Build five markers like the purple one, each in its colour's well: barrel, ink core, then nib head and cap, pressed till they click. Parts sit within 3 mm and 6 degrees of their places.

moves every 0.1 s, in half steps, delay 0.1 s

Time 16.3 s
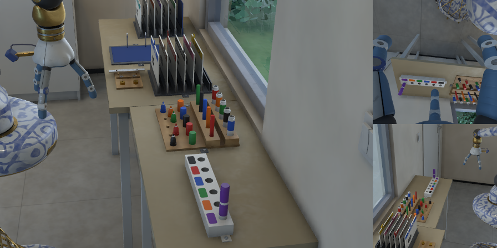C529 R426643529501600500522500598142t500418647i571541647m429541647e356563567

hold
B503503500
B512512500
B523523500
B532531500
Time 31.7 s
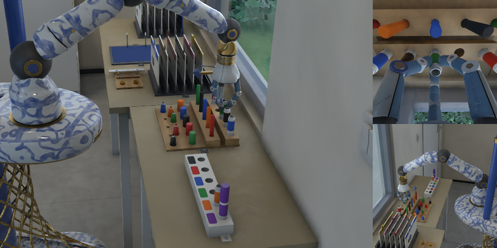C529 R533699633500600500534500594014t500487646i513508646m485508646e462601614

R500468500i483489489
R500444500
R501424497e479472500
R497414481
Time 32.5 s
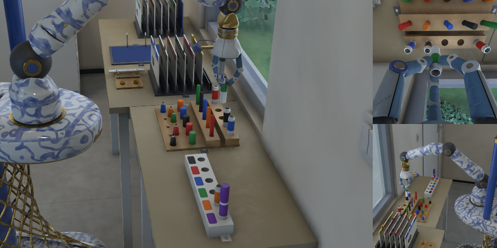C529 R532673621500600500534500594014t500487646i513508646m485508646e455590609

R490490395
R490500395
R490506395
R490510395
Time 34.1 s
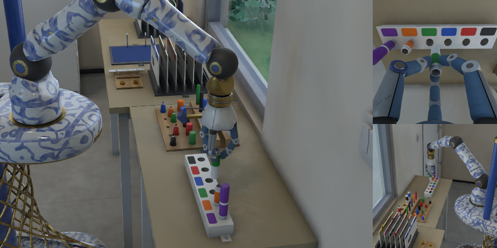C529 R521685532500600500534500594014t500487646i513508646m485509646e455591569

R499528489
R499514498
R500504500
hold
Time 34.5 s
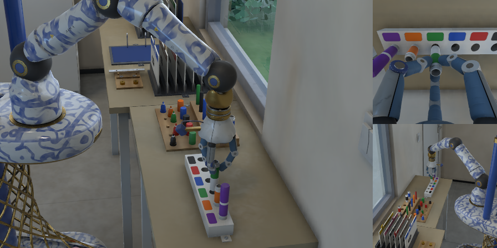C529 R521690529500600500534500594014t500487646i513508646m485509646e456594567

hold
R501504502
R501508502
R500512500
R500516500
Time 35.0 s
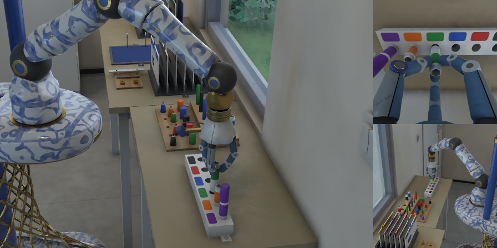C529 R521692529500600500534500594014t500487646i513508646m485509646e457595567

R500526500
R499532498
R499530498
R498524501e509510504
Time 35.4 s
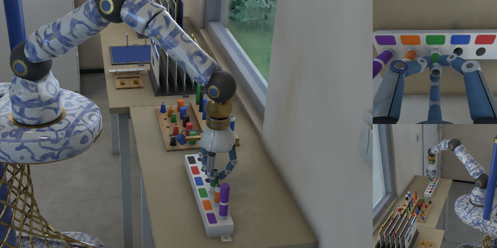C529 R521697529500600500534500594014t500487646i513508646m485509646e458597566

hold
R500502500
hold
Rt499512494i481491489
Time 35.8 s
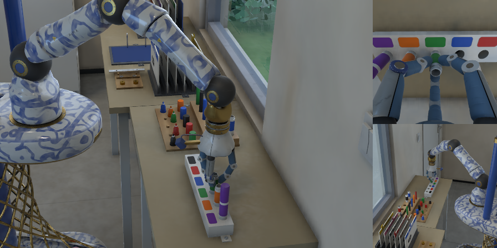C529 R521700529500600500534500594014t500487646i513508646m486509645e459598566

Rt500509495i486493492m515494492
R500500500t500503499i495498498m505498498
R500498500t500499500i501500500m499500500
Rt500499500i501500500m499500500
R500496500t500498500i501500500m499501500
R500480500t500498500i502501500m499501500
R501460502t500493500i505503500m495503500
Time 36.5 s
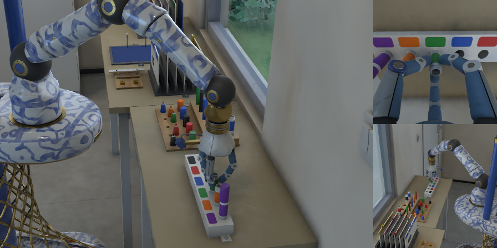C529 R521699529500600500534500594019t500484646i516509647m483510646e459597567

R503440510t500489500i508505500m492505500
R505430522m493504500
R510440553m497502500
R517460584
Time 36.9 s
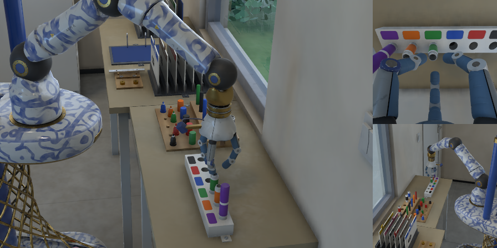C529 R522687532500600500534500594036t500475646i522513647m477513646e456593569

R522482597
R522496601
R521502604
R521502604
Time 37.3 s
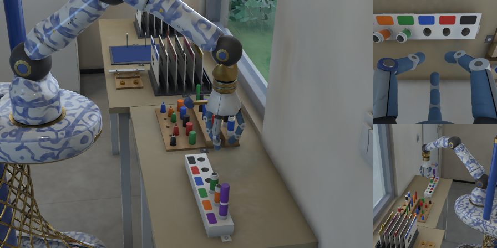C529 R527682555500600499534500594039t500473646i524514647m476514646e455589581

R523502603e511506551
R523502603
R521502604
R520502602
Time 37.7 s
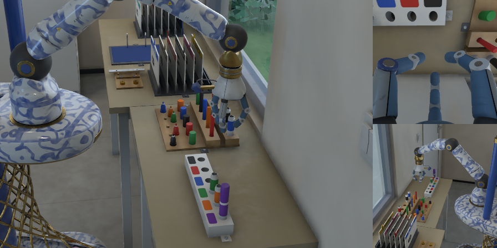C529 R532682575500600500534500594039t500473646i524514647m476514646e457590589

R523502603
R521504600
R516516582
R512528561
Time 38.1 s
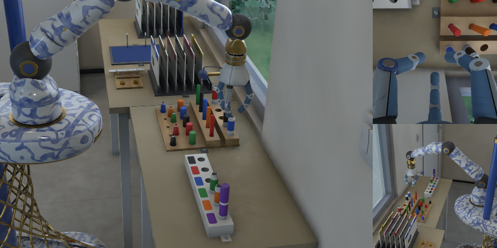C529 R537683598500600500534500594039t500473646i524514647m476514646e460593599

R508532532
R503528510
R498516501
hold
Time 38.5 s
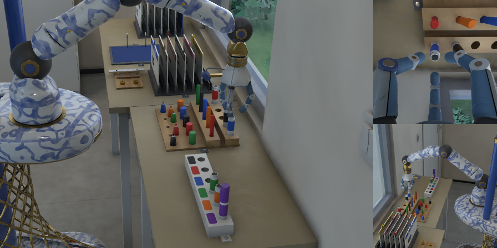C529 R539690606500600500534500594039t500473646i524514647m476514646e463598603

hold
hold
hold
hold
R499518498501500502500t500505500i495497500m504498500
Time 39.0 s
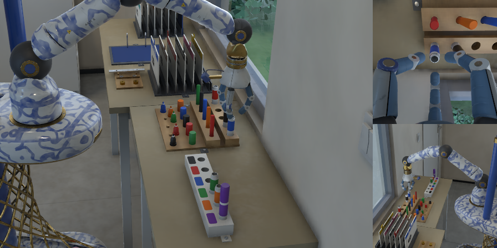C529 R539690606500600500534500594039t500473646i524514647m476514646e462598603

R498536496t500510500i490494500m509495500
R499540498t500511501i489494500m509494501
R497532499t500509500i495497499m509494500
R500518500i495497500m504497500
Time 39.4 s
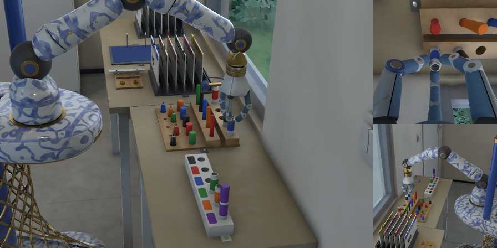C529 R538697606499600500534500594020t500483647i515509647m484509647e464600602

Ri496498498m503498498
Rt500508496i488493494m510495494
Rt500513493i481489489m516491490
Rt500515492i480488488m518490489
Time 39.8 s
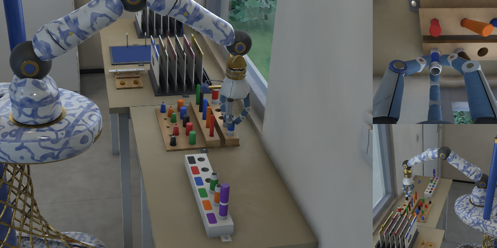C529 R538699606500600500534500594015t500485646i514508647m486508646e465601602

hold
R499498498i481488488
R499486498m518491490
R500470500
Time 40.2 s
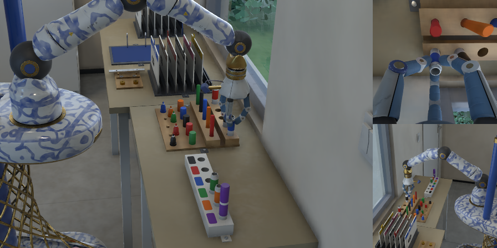C529 R538697606500600500534500594015t500486646i513508646m486507646e464601602

R499450498
R497434490
R490434464e477468492
R483444439e476466481
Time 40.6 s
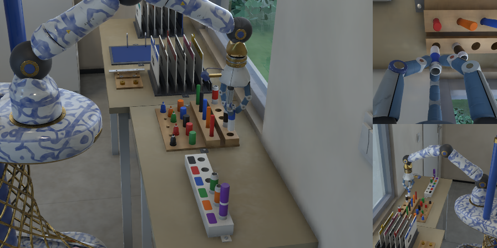C529 R538686604500600500534500594015t500486646i514508646m486507646e462597601

R477466422
R473486410498500501500
R472496408i481487488m518492490
R472500408
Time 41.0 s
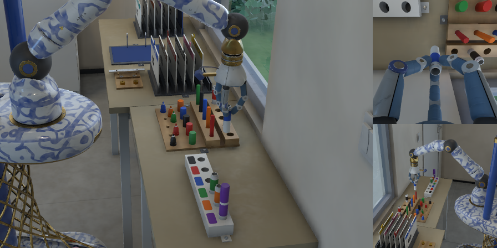C529 R532680586500600500534500594015t500486646i514508646m486507646e457590595

R474500408
R474500408
R472500408
R472500408
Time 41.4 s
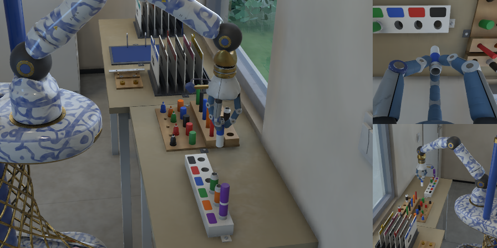C529 R525680563500600500534500594015t500486646i514508647m486508646e453586584

R474502408
R474510412500502500500
R479526434
R486540457
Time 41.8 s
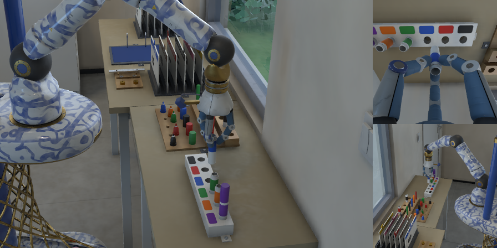C529 R520682546500600500535500594015t500486646i514508647m486508646e452586577

R494540480
R499528494
R500514500
Rm518493491
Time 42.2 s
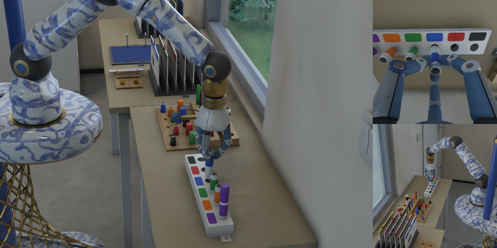C529 R518690542499600500535500594015t500486646i514508647m486508646e454589574

hold
R500498500499500498500
hold
R498500501
